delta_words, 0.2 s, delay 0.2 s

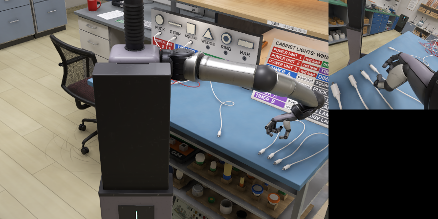R 434 880 1234, -22 89 -40, -87 1 50, 13, tips 14 21 91, 14 57 92, 5 37 62, -9 34 55. Base. Camera 1796, 1 52 85, 100 -1 0

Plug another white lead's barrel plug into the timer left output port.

R right 3 down 2 near 2 tipaway 0t500500500i500500500m500500499r500500500
